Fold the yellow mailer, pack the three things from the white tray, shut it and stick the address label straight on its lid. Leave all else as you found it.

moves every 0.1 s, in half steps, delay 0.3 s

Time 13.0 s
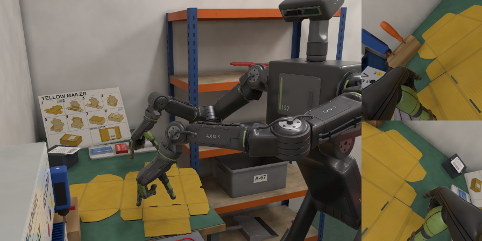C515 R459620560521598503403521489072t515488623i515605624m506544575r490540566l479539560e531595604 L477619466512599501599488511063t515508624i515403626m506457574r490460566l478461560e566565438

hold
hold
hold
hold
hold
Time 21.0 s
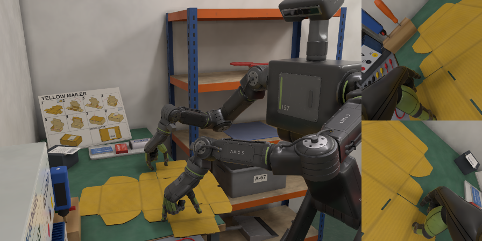C515 R473633558521598504404521482027t515517624i515576626m506544574r490540566l479539560e543600609 L496633465512599502598487518065t515508624i515399625m506457574r490460566l478461560e578573424

hold
R506506499i500501500
R513506499 L510504502i501500500
R517506496 L515504505
R519506496 L521504509500498498500
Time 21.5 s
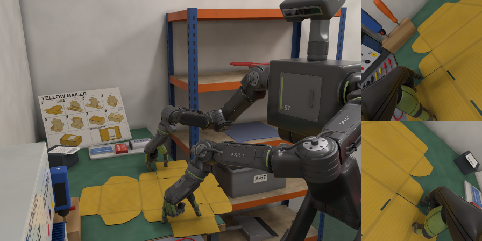C515 R472634558519598503404520482027t515517624i515575625m506544574r490540566l479539560e543601609 L496634465511599502598489518065t515508624i515399625m506457574r490460566l478461560e578574424

R519506496501496496500 L529502508500496498500
R516506493501492496500 L534502505500494498500i501505502
R512506492501490496500i502495500 L536502504500492498500
R510506492501490496500i502494500 L536502502501490496500i501506502
R508506492499490496500i502494500 L534502503501490496500i500506502
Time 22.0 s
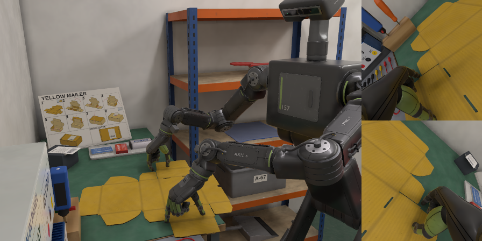C515 R474634558519598504404519481029t515517624i514580625m506544574r490540566l479539560e544601609 L500634466511599502597489520067t515508624i515396624m506457574r490460566l478461560e579575423

R508506492499490496500 L528502502500492498500i500506502
R508504493500492498500i502496500 L524502501500494498500i500506502
L516502499500496498500i500506501e501496496
R507504495
Ri501499500 Li499505501
